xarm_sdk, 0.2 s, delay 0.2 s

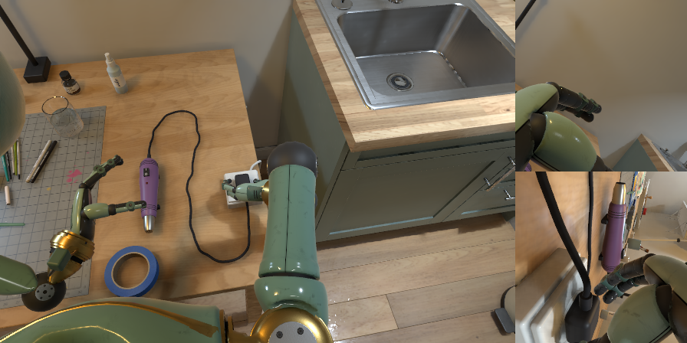R 470 -195 809, 77 4 -64, 0 100 7, 52, tips 11 8 104, 19 72 105, 4 73 106. L 381 17 1017, 42 -91 -2, -90 -41 -11, 81, tips 13 10 103, 18 -89 104, 3 -89 105. Camera 50 -142 1517, 53 -11 -84, -17 -98 2
right.set_servo_cartesian([469.6, -195.2, 809.0, 174.2, 50.0, 175.4])
right.set_gripper_position(548)
right.move_thumb(11.5, 7.6, 104.2)
right.move_index(18.5, 71.7, 105.4)
right.move_middle(4.4, 72.6, 105.5)
left.set_servo_cartesian([380.5, 16.9, 1017.0, -101.3, -83.3, -144.1])
left.set_gripper_position(850)
left.move_thumb(12.7, 10.2, 103.3)
left.move_index(17.8, -89.0, 104.3)
left.move_middle(3.4, -89.4, 105.3)

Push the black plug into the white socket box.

right.set_servo_cartesian([443.5, -196.2, 850.4, 174.2, 49.9, 175.4])
right.set_gripper_position(829)
right.move_thumb(12.2, -7.9, 104.2)
right.move_index(18.1, 86.6, 104.9)
right.move_middle(3.7, 88.7, 105.1)
left.set_servo_cartesian([380.8, 17.0, 1016.8, -100.8, -83.3, -144.5])
